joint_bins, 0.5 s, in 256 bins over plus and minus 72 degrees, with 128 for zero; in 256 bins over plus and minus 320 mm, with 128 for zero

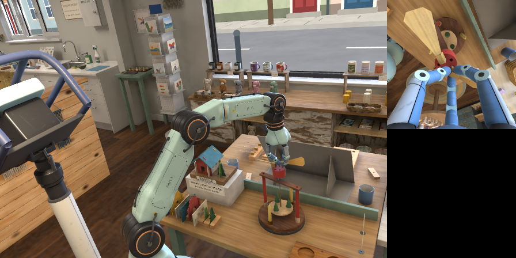R joints 118 38 65 1 78 40, -302 -535 290, -11 1 -99, -92 -38 10, 9, tips 0 -10 146, 12 7 146, -11 7 146. Torso joints 282. Base. Camera -672 519 987, 54 -73 -42, -84 -53 -14

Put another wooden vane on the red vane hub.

129 129 128 130 127 126 0 128 128 128 129 128 128 128 128 128 128 128 128 128
